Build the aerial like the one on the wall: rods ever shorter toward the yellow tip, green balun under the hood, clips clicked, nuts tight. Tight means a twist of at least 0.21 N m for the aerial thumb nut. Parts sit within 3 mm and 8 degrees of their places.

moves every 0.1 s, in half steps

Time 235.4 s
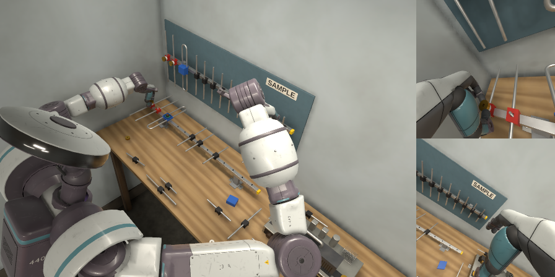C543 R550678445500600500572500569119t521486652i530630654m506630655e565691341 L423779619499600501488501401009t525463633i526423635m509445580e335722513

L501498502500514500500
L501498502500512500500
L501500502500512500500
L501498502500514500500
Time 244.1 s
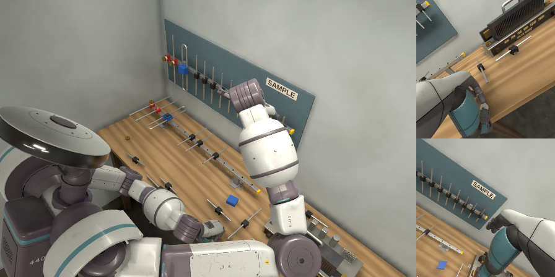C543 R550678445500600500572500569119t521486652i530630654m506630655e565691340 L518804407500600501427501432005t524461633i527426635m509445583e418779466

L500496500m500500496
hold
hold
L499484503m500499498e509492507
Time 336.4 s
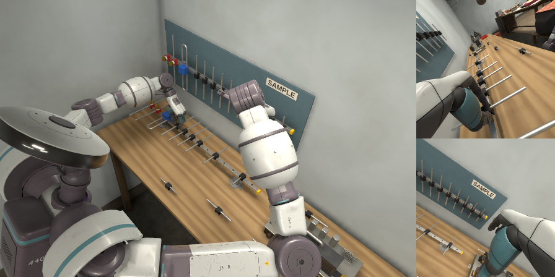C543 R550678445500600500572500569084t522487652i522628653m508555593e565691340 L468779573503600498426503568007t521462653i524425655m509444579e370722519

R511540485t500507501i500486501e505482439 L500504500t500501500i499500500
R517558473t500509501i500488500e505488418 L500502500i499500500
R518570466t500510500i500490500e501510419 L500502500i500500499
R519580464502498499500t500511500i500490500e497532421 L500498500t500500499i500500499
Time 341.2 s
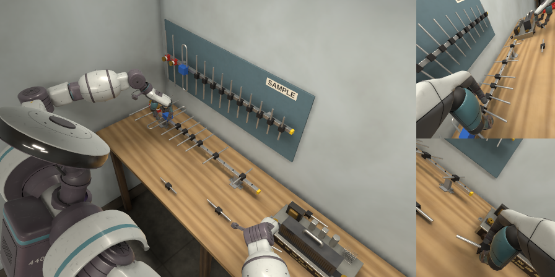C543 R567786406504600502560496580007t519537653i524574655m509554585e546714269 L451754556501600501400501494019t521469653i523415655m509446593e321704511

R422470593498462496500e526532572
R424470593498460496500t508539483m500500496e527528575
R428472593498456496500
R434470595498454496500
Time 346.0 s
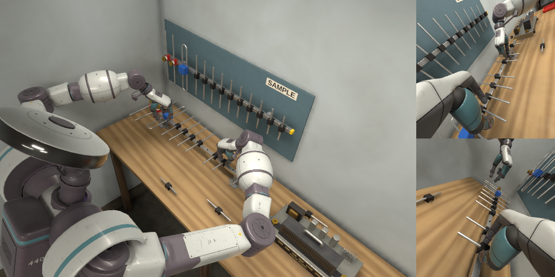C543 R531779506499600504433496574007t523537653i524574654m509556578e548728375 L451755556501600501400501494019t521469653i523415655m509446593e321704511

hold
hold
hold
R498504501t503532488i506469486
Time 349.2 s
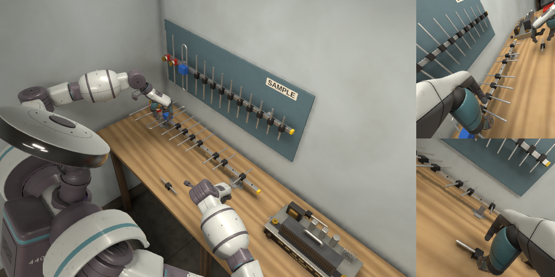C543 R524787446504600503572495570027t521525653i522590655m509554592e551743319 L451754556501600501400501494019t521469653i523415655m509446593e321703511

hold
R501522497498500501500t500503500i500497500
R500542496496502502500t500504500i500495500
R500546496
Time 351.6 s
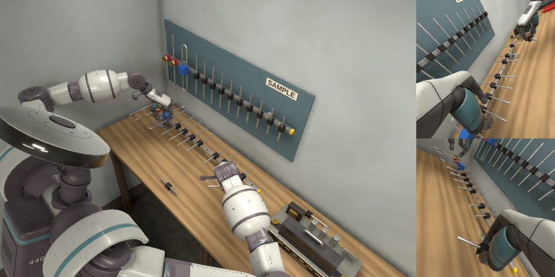C543 R531772465509600503506496600007t520536653i524573654m509554580e559726326 L451754556501600501400501494019t521469653i523415655m509446593e321703511

R518486559500446496500m500501498
R519486561502446495500
R521484561505446496500
R522486562505448496500e502478558
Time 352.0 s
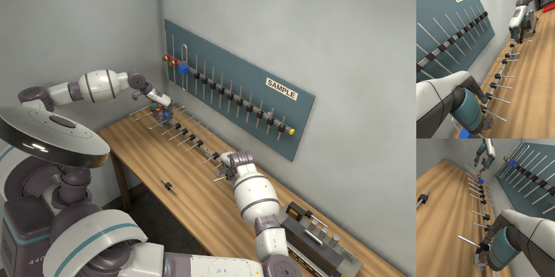C543 R535769478511599509467496594008t521536653i524573654m509555579e560721336 L451754556500600501400501494019t521469653i523415655m509446593e321703511

R523490564505448496500
R523498564502452495500
R521510561503458497500
R515524546503468497500
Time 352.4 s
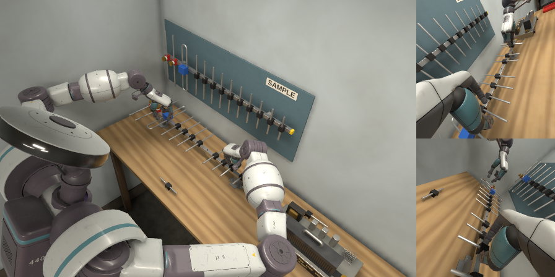C543 R539770491510598514438495578008t521536653i524573654m509555579e558720351 L451754556500600501400501494019t521469653i523415655m509446593e321704511

R509536522503480497500
R503526507
hold
hold
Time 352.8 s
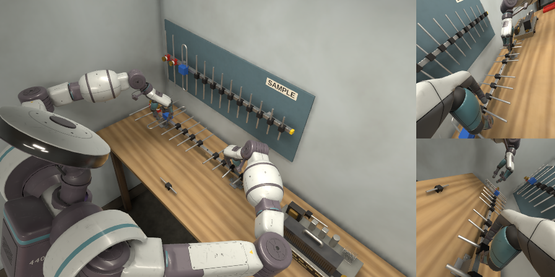C543 R540774493510598516433495574008t521536653i524573654m509555579e556723355 L451754556501600501400501494019t521469653i523415655m509446593e321704511

hold
R500502500t508540483i507464482m500501500
R498506501502504495500
R496508502503508492500
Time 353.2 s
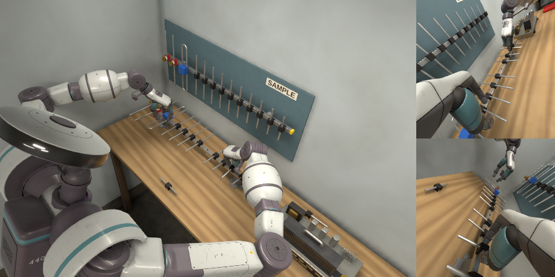C543 R540775493513598517435496576008t521536653i525573654m509556579e557723355 L451754556501600501400501494019t521469653i523415655m509446593e321704511

R496510502
R498510501
R503508503502500499500
R507504506500500500500e500494504
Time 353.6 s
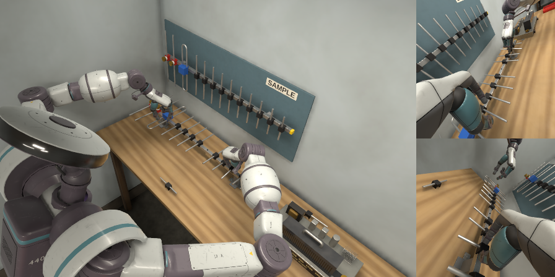C543 R540777494514597517436496577008t522536653i525573654m509556579e556724354 L451754556501600501400501494019t521469653i523415655m509446593e321704511

R508502508494500507500
R508500510487500514500
R510502509480500519500
R508502510480500519500
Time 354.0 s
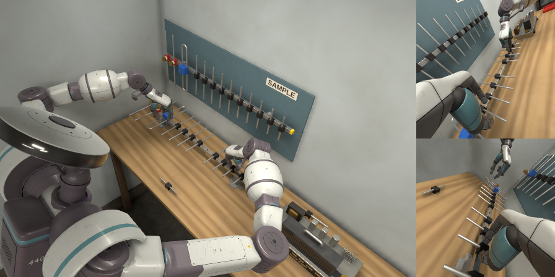C543 R541777495504600507436497577008t522536653i525573654m509556579e555723360 L451754556501600501400501494019t521469653i523415655m509446593e321703511

R504504505487500514500
R500506500494500507500
R498508496
R499510498
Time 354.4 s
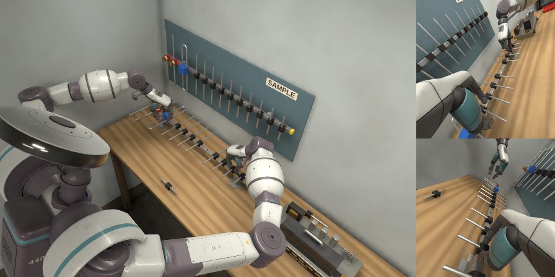C543 R541778495499600503436497577008t522536653i525573654m509556579e554723364 L451754556501600501400501494019t521469653i523415655m509446593e321703511

R499514498
R500518500499500498500
R500522500
R500526500
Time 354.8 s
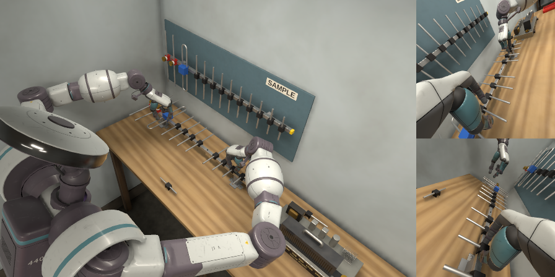C543 R541779495500600503436498577008t521537653i525573654m509556579e553723364 L451754556501600501400501494019t521469653i523415655m509446593e321703511

R499530498
R499534498t505539484i507462481
R499538498 L503502503
R500542500
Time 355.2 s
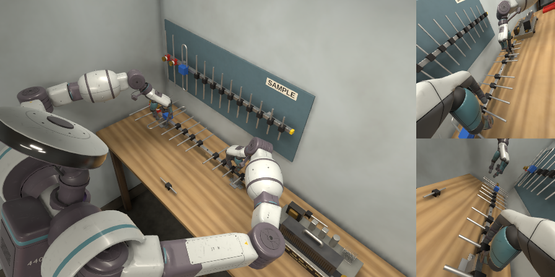C543 R541779495500600503437497577008t520536652i524573654m509556579e553724364 L450754556501600501400501494019t521469653i523415655m509446593e321703511

R503504503500500500500 L504504505
R503504501
hold
R500506500500500500500
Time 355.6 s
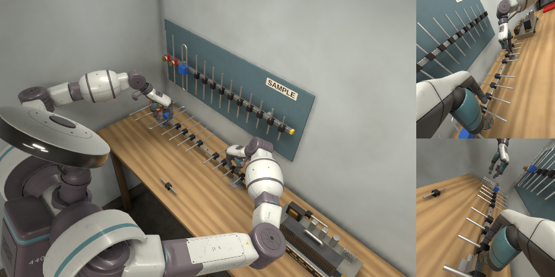C543 R541779495500600503437497577008t521536653i524573654m509556579e554724364 L451755556501600501400501494019t521469653i523415655m509446593e321704511

hold
hold
R500504500t504530489i506471487
R502502499t501511498i502490497 L500502500
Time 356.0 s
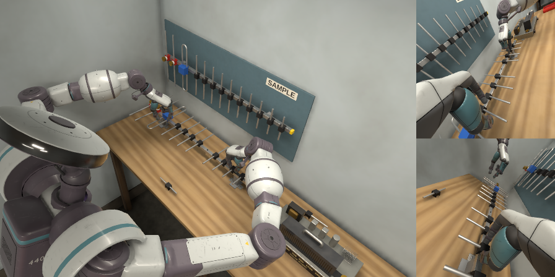C543 R541779495500600503437497577008t520536653i524573654m509556579e553724364 L451754556501600501400501494019t521469653i523415655m509446593e321703511

R502502499t500499500i501500500
R502500499i500501500
R500498500
R500490500t500500499i499500500
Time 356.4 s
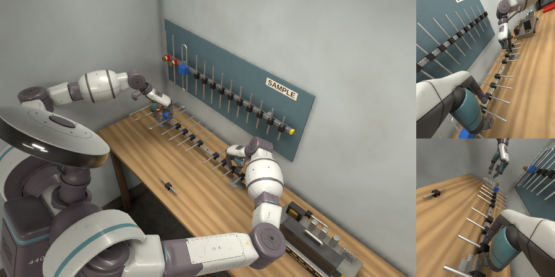C543 R541779495500600503437498577012t520534653i524576655m509556579e554724364 L451754556501600501400501494019t521469653i523415655m509446593e321703511

R497466499500502500500t500498500i499502500
R490446498500506500500t501494500i499508499m500499503
R457460490500518500500t501492500i499512499m500498505e515478474
R419488484500532500500t501492501i499512500m500499509
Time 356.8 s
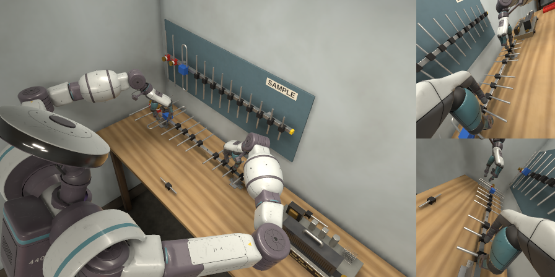C543 R535771494500600503444498583022t521527653i523585654m509554583e556720361 L451754556501600501400501494019t521469653i523415655m509446593e321703511

R402506478501544502500t500497501m500500508
R403512480501548502500m500500508
R407516480501550502500t500501500
R410518482501552502500
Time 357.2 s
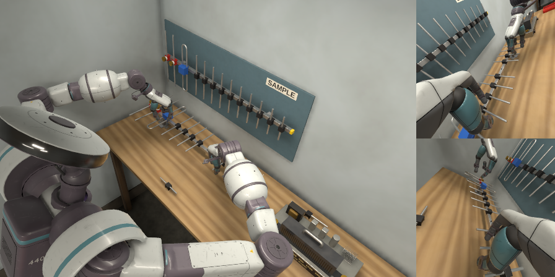C543 R515773489501600503477497597026t521526653i522590655m509554592e557722354 L451754556501600501400501494019t521469653i523415655m509446593e321703511

R412518481501554502500
R412516483501554502500
R415514484502552499500
R418514485502552499500
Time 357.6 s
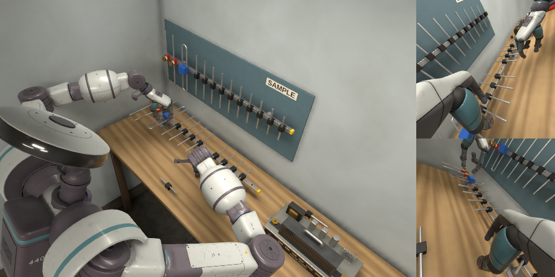C543 R499776486501600503510497599026t521526653i522590655m509554592e553731357 L451754556501600501400501494019t521469653i523415655m509446593e321703511

R415516484500554500500e458552555
R412516483499554498500e450550567
R408516482499552498500e440552575
R408518482499550498500e431556579
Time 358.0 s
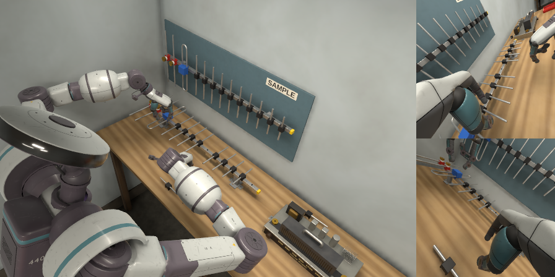C543 R478779482502600504551495586026t521526653i522590655m509554592e543742369 L451754556500600501400501494019t521469653i523415655m509446593e321703511

R412522483499544498500e427554574
R419524484497536497500e428548565
R441532488497526497500e441538546
R464536491497518499500e461530525
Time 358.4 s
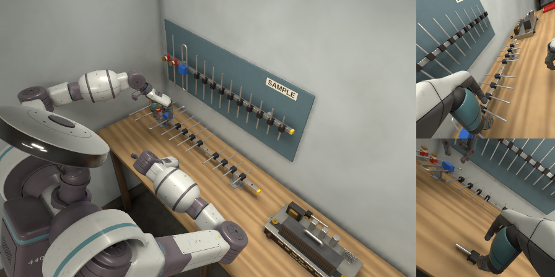C543 R464784479503600504570495571026t521526653i522590655m509554592e529753381 L451755556501600501400501494019t521469653i523415655m509446593e321703511

R485526495
hold
hold
hold
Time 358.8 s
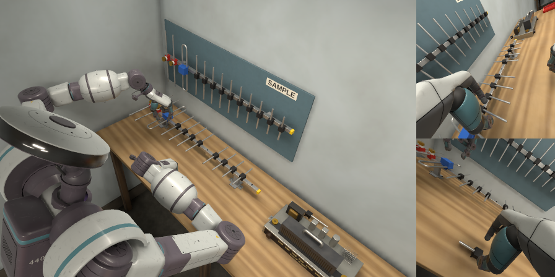C543 R463787478503600503572496570026t521526653i522590655m509554592e527755382 L451754556501600501400501494019t521469653i523415655m509446593e321703511

R498522501t500502500i500499500
R498544501t500505500i500496500
R500548500t500505500
R502534499499500498500t500505500i500496500
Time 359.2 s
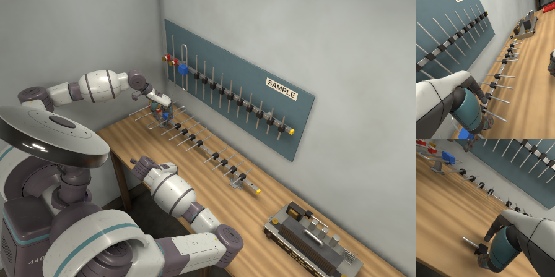C543 R463794479503600502572496570020t521530653i522587655m509554592e526758380 L451755556501600501400501494019t521469653i523415655m509446593e321703511

R500520500t500504500i500496500
Rt500504500i500496500e501496502
Rt500504500i501496500
Rt500504500i501496500
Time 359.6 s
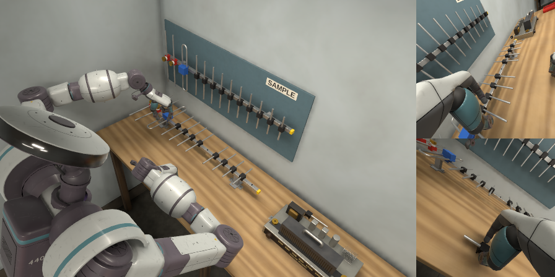C543 R463796479504600502572495570013t522535653i523582655m509554592e525758380 L451754556501600501400501494019t521469653i523415655m509446593e321703511

Rt500504500i501496500
Rt500504500i500496500
Rt500505500i500496500
R500496500t501513496i502487496m500500499
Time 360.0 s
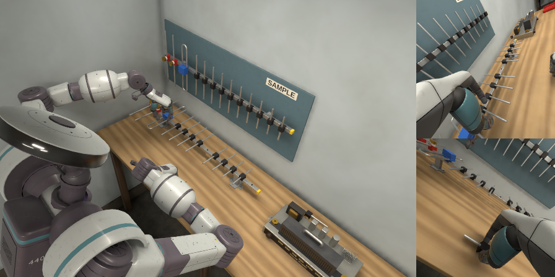C543 R463796479504600502572496570008t522538654i523579655m509554592e525758380 L451755556501600501400501494019t521469653i523415655m509446593e321703511

R502480499t503528489i505473489m500500496
R508460499500498500500t505539482i507462482
R538452497498486501500i506464483m500500496
R572454496497474499500t506538483i506463483m500500496e569446458
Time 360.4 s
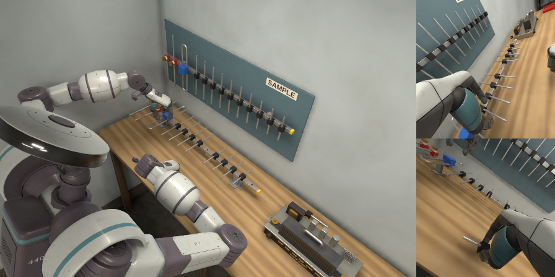C543 R468788478504600502567496574005t520541652i525577654m509554588e529755379 L450755556501600501400501494019t521469653i523415655m509446593e321703511

R599458493499464498500m500500496e589430432
R611464490497458497500m500500496e590426414
R615468489497454497500e583428404
R612468492498452496500m500500496e574426402
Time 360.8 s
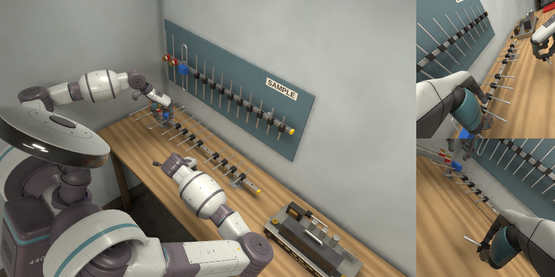C543 R487781476507600501545496589005t520541652i524578654m509554583e547740363 L451754556501600501400501494019t521469653i523415655m509446593e321703511

R607470492498450496500e562428405
R607468492498448496500e553426408
R606470490499448498500m500501498e545430416
R607470492501448497500e536430426
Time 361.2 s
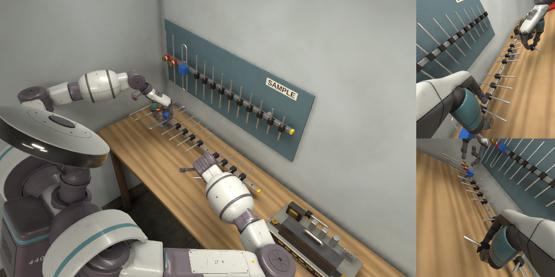C543 R512774474510599503504496600005t520541652i524578654m509555579e558725345 L451755556501600501400501494019t521469653i523415655m509446593e321703511

R605472493501448497500
R605470493503448497500
R605472491503450497500
R606470490503452497500
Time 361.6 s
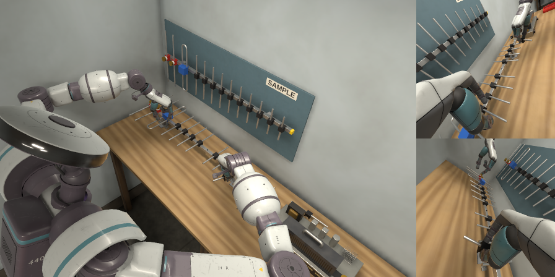C543 R531769473511599508471496596005t520541652i524578654m509555579e562712334 L451755556501600501400501494019t521469653i523415655m509446593e321703511

R611472490503454497500
R614480491503456497500
R603502492501460497500
R586526494501466497500
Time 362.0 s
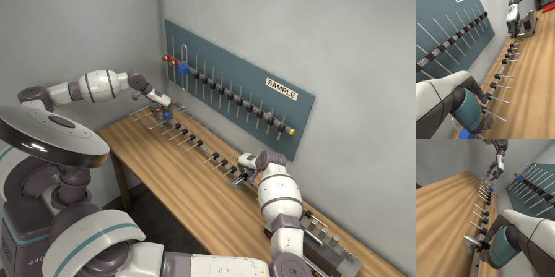C543 R556766471510599514440495580005t520541652i524578654m509555579e563710332 L451754556501600501400501494019t521469653i523415655m509446593e321703511

R555544496500476496500
R525548498500486496500e496518510
R506534500e498508505
hold
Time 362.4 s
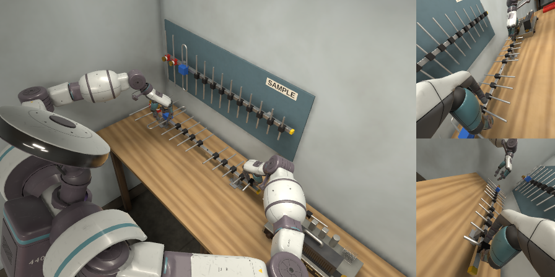C543 R562774471510598515433495574005t520541652i524578654m509555579e562714335 L451755556501600501400501494019t521469653i523415655m509446593e321703511

R500500500500500500500t508538483m500501500
hold
hold
R500500500
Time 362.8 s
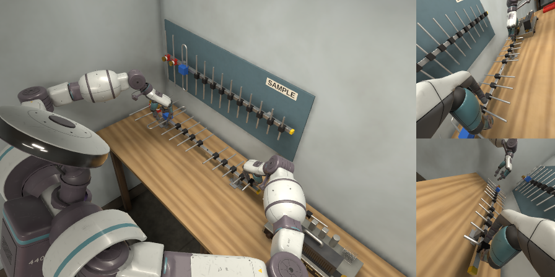C543 R562774471510598515433495574006t521541653i524578654m509556579e562714335 L451755556501600501400501494019t521469653i523415655m509446593e321703511

R499504498503502497500
R500508494505504496500
R500512494507504495500
R498512496
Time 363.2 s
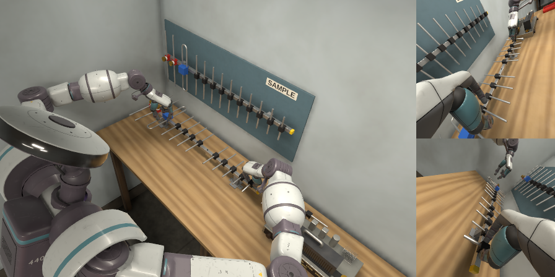C543 R562776470513597519434495575006t521541653i524578654m509556579e562715332 L451754556501600501400501494019t521469653i523415655m509446593e321703511

R500512500
R504506505
R508502508
R509500507492500508500
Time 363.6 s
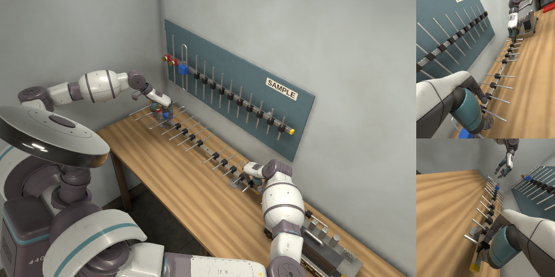C543 R563777471513598518434495575006t522541653i524578654m509556579e562716332 L451755556501600501400501494019t521469653i523415655m509446593e321703511

R508500508485500515500
R508500510481500521500
R508502510481500521500
R504506505487500514500
